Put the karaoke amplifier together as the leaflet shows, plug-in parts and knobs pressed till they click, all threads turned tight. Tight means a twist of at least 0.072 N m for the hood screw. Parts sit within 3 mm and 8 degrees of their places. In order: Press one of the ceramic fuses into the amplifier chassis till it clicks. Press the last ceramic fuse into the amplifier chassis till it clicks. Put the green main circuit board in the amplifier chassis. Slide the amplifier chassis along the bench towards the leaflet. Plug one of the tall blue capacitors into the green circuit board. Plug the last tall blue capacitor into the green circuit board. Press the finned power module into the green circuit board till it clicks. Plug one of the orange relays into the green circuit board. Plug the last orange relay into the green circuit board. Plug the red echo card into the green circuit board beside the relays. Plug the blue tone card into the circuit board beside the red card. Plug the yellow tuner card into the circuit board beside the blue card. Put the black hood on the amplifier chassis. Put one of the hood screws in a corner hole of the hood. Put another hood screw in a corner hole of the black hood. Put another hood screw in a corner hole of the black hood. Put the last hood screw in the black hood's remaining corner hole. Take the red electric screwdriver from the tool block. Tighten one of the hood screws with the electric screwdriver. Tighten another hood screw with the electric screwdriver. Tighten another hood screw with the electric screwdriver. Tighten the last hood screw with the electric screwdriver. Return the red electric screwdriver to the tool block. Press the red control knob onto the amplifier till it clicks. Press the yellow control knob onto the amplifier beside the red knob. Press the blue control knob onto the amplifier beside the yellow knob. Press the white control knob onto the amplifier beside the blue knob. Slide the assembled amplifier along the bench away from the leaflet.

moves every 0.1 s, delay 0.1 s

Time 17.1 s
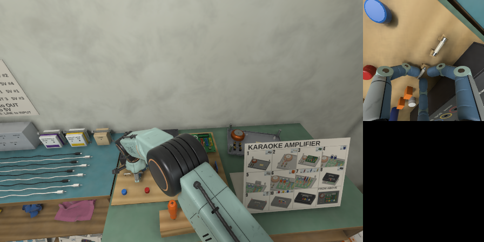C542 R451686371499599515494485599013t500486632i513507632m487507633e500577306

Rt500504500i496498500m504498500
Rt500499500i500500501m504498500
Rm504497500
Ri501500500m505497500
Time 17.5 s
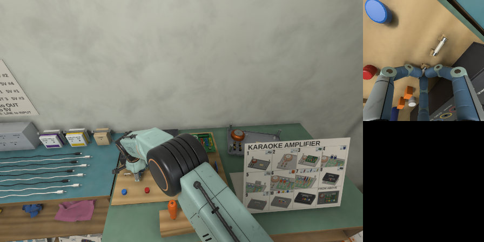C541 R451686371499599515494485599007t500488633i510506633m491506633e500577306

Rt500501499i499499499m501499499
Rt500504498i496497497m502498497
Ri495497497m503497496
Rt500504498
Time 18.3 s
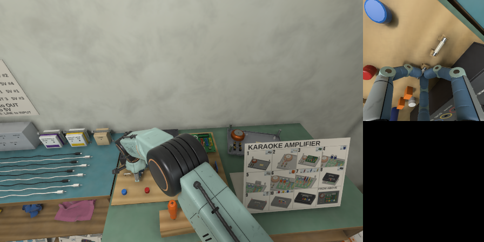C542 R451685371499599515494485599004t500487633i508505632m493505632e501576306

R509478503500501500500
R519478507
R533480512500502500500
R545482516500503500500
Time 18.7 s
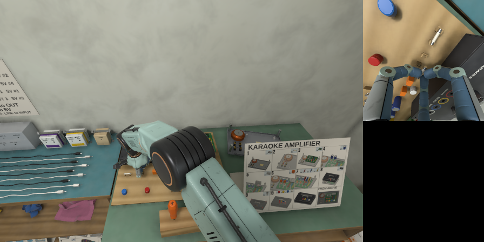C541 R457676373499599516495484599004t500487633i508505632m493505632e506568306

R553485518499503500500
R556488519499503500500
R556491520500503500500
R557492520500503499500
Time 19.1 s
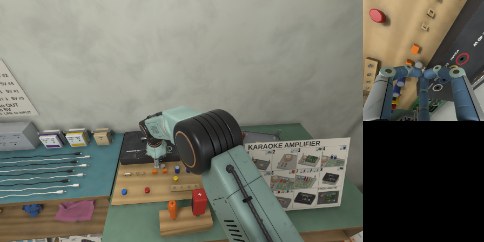C542 R480670381499599515500485599004t500487633i507505632m493505632e519560309

R557494520500503499500
R556495520500503500500
R557496520500503500500
R557497519500503499500
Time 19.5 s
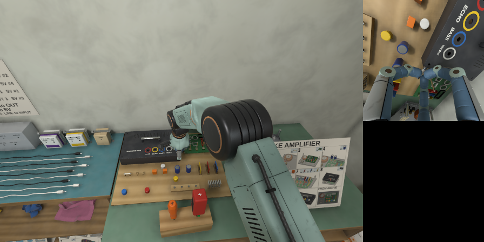C542 R506668390500599515504485599004t500487633i507505632m493505632e532557313

R556497519500503499500
R556498520500503500500
R557499520500503500500
R557500520500503499500
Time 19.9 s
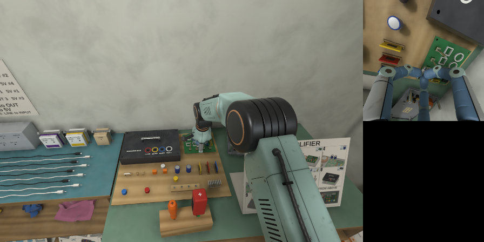C542 R531667399500599515508485599004t500487633i507505632m493505632e545560317

R557500520500503499500
R556501520500503500500
R557501520500503500500
R555502519501503499500
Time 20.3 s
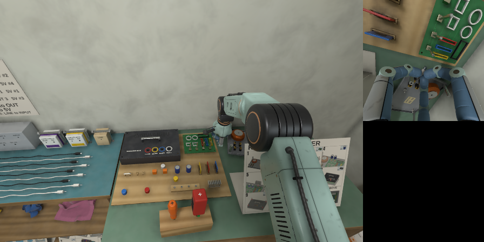C542 R556667408501599514513486598004t500487633i507505632m493505632e557568321

R549503517501503499500
R541504514
R528506510500502500500
R516508506
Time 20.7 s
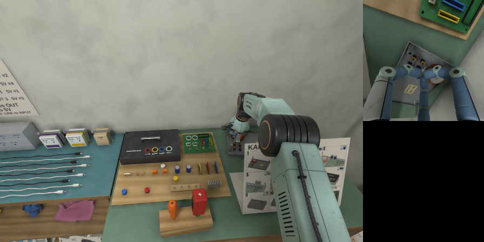C542 R576668415502599515516485598004t500487633i507505632m493505632e566578324

R507516503
R502523501
R500524500
R500521500
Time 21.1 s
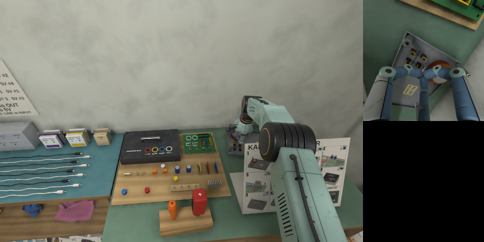C542 R579676416502599514517485597004t500487633i507505632m493505632e567585326

R500512500
hold
R500500500
hold
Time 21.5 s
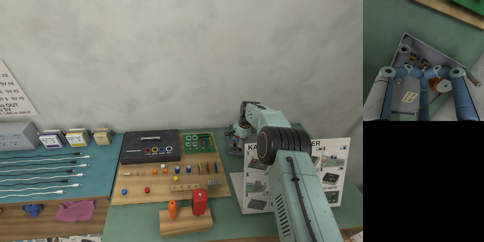C542 R579680416502599515517485597004t500487633i507505632m493505632e567587326

hold
R501502501501502500500
R502504503502504500500
R502506502501504500500
R500506501t500503498m502498498
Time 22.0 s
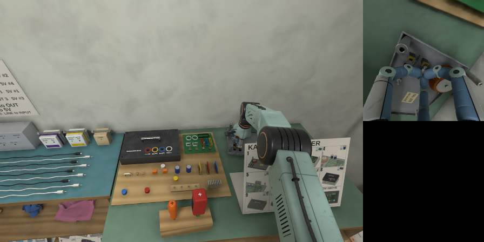C542 R580682417503599516521484596004t500487633i507505632m493505632e567588326

Rt500501499i499499499m501499499
Rt500499500i501501500m499500500
Rt500496500i503502500m497501500
Ri503502500m497502500
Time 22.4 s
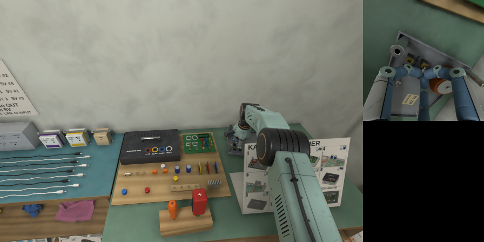C542 R579683417503599516521484596006t500486632i508506632m493506632e567589327

Rt500498500
Ri503501500m496501500
Rt500501500i503500501
R501499500m497500501
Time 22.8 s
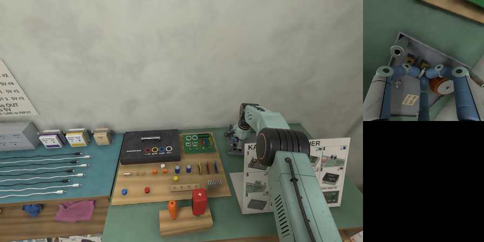C542 R579683417503599516521484596013t500485632i512507632m488507632e567589327

R501495500
R500491501500501500500
R501492505499504500500
R502496508499506500500
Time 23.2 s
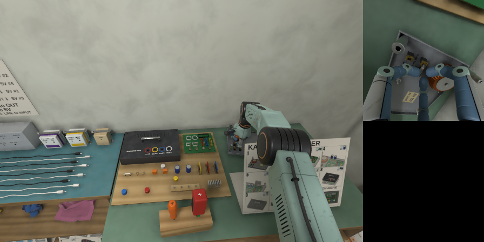C541 R580680418504599516524484596013t500485633i513507632m487507633e567590327

R501500506499505500500
hold
hold
hold
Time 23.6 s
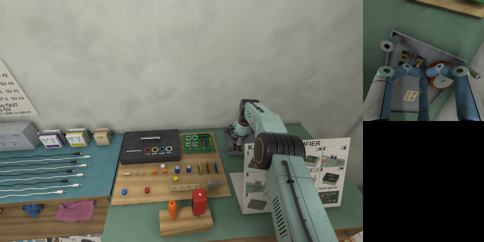C542 R580680419504599515528485595013t500485633i513507632m487507633e567594327

R501504500
R501508500
R500510500
R500509500
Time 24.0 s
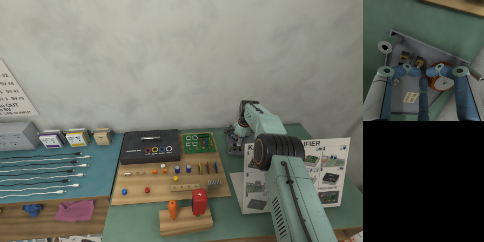C541 R580682419504599515528485595013t500486631i513507632m487507633e567596328

R500508501
R500504501t500498503
R500493501
R500483501
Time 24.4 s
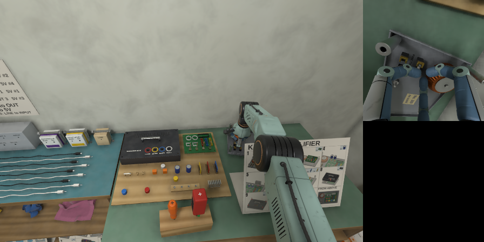C542 R580682419504599514528485595013t500485632i513507632m487507633e567596327

R500477500
R500479499
R500487500t500501499
hold
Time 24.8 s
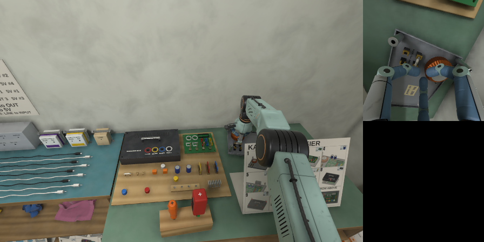C541 R580673419504599515528485595014t500485633i513507632m487507633e567590327

hold
hold
R493495497500499500500t500498500i502501500m498501500
R485490494
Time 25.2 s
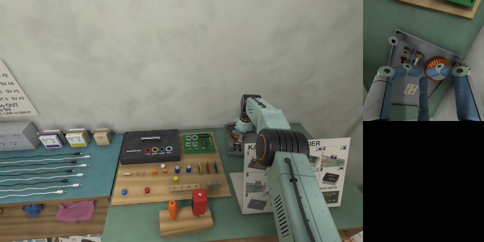C542 R579673419504599515528485595014t500485633i513507632m487508633e566588326

R471488490500498500500
R459490486500497500500
R449491483500496500500
R444493481500496500500
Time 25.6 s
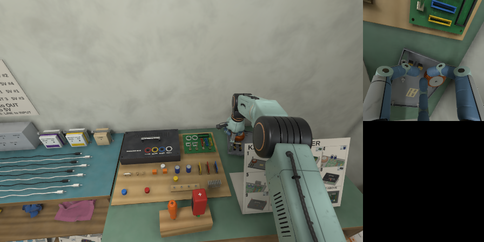C542 R562668413504599515524484596017t500483633i514508632m486508633e558573323

R442495480499496500500
R442497480499496500500
R442498480500496500500
R442499480500495500500
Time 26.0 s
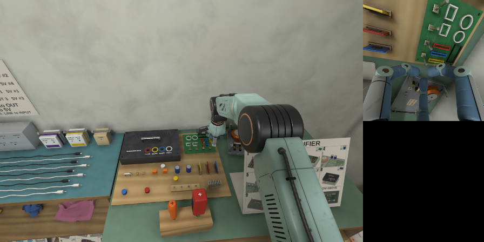C542 R537667404503599516518484597017t500483633i515508632m486508633e545563319

R442499480499495501500
R443500480499496501500
R442501480500496500500
R441501480500496500500
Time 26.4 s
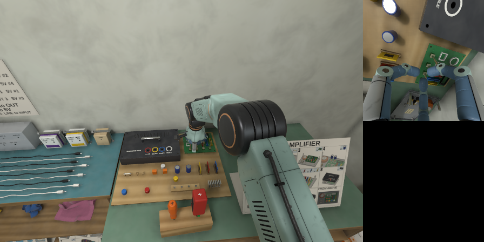C542 R511667395502599516511484598017t500483633i515508632m486508633e533560314

R443502481500496500500
R442503481500495500500
R443503480499496501500
R442504480499496501500
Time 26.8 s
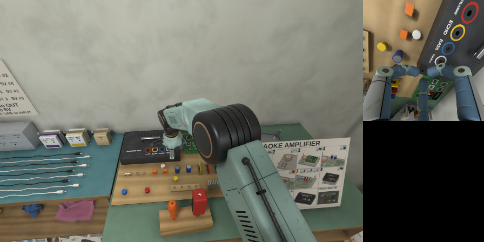C542 R486668386501599515505485599017t500483633i515508632m486508633e520561311

R442505481500495500500
R442506480500495500500
R443507481500496501500
R444508481500496501500
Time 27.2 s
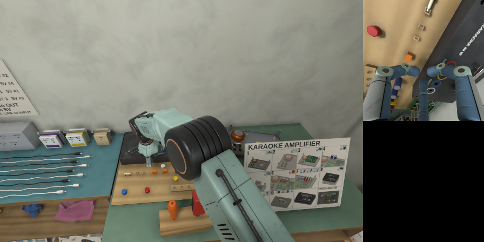C542 R460670377500599515498485599017t500483633i515508632m486508633e507568307

R448510483501496501500
R455512485501497500500
R468513489500498500500
R482512494
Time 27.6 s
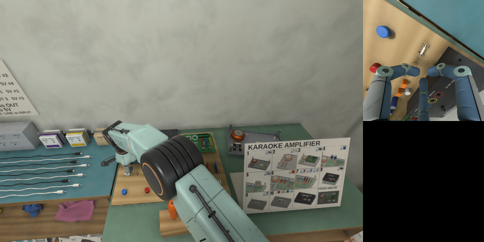C541 R440676370500599515494485599017t500483633i515508632m486508633e497579303

R492508497500499501500
hold
hold
hold
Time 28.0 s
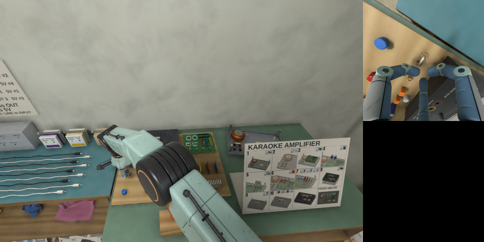C542 R439677370499599515493484599017t500483633i515508632m486508633e495581303

R497507500
R494514500
R494517499
R496516499
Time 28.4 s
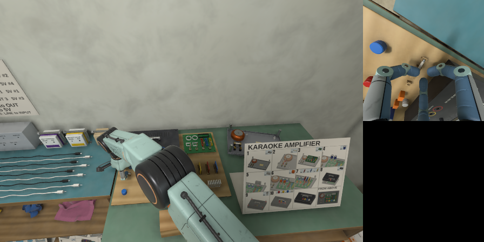C542 R437683369499599515493485599017t500483633i515508632m486508633e494586303

R498513500
R500510500
R500505500
R500502500
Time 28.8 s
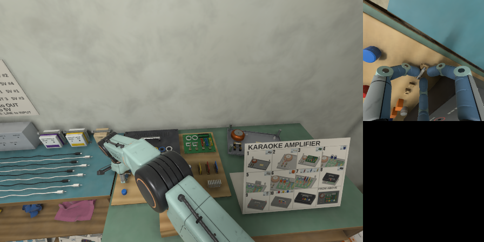C542 R436686370499599516493484599017t500483633i514508632m486508632e493589303

Rt500505500i496498500m504498500
hold
Rt500505500m504498500
Rt500505500i496498501m504498501
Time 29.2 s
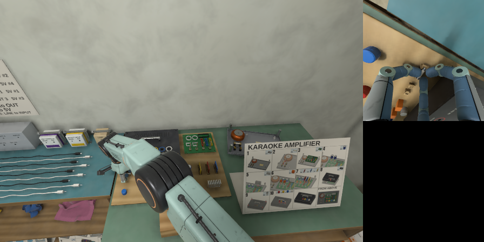C541 R436686370499599516493484599009t500488633i511507632m489507632e493589303

Rt500499500m504498501
Ri501500500m504497500
Ri502500500m505496499
Rt500501499i499499499m501499499
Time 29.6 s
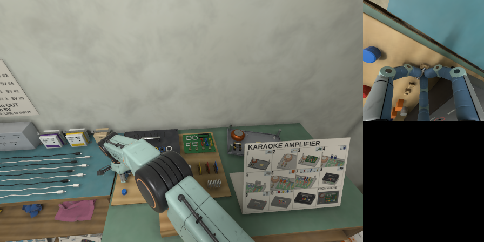C542 R436686370499599516493484599006t500486633i510506632m494505633e493589303

Rt500504498i496497498m502498498
Rt500505497i494497497m502497497
Ri496497498
Rt500504498m503497497
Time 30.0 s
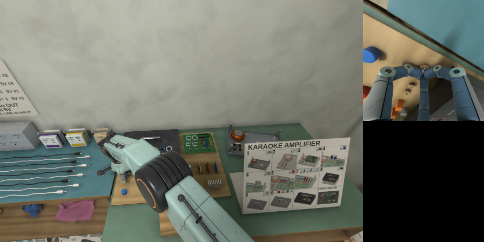C542 R436686370499599516493484599004t500487632i507505632m494505632e493589303

Ri497497498
hold
hold
R501493500
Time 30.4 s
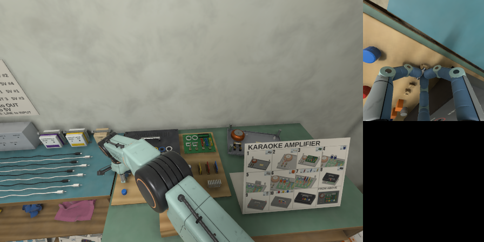C541 R436686370499599516493484599004t500488632i507505632m494505632e493589303

R503485501
R511481503500501500500
R522483506
R537485510500502500500
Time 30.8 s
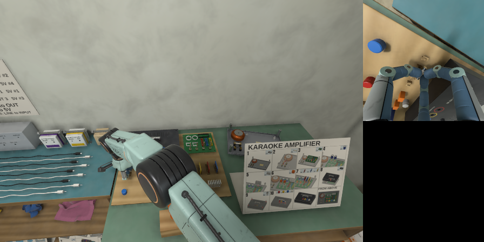C541 R441679371499599516494484599004t500488632i507505632m494505632e496581304

R550487514500503500500
R557488515500503500500
R560490516500503500500
R561492516500503500500
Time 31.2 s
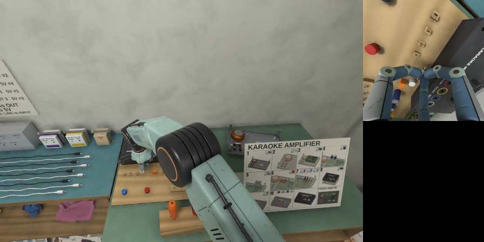C542 R465674378499599516498484599004t500488632i507505632m494505632e509567308

R562493516499503499500
R561494516499503499500
R561495517500504500500
R561496517500504500500
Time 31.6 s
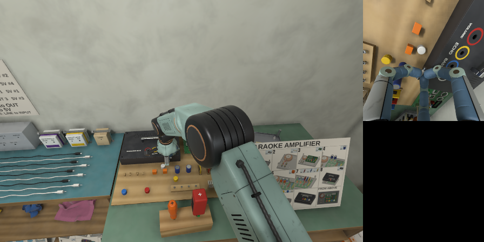C542 R492671385500599516503484599004t500488632i507506632m494505632e524559311

R561496516500503499500
R561496517500503499500
R561497517500503500500
R562498517500503500500
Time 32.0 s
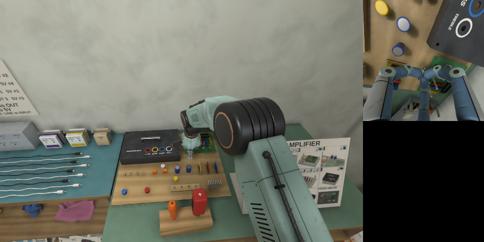C542 R519670393500599516508484598004t500488632i507506632m494505632e537557314

R561497517500503499500
R561498517500504499500
R561498516501504500500
R561498516501503500500
